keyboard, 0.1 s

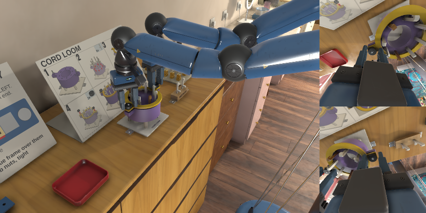R -8 522 892, 0 100 0, 66 0 75, 33. L -97 522 752, 1 100 0, 92 0 40, 33. Camera 1676, 1 58 82, 100 -2 0

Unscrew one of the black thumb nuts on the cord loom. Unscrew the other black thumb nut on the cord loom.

R> r1 e12 L> e12
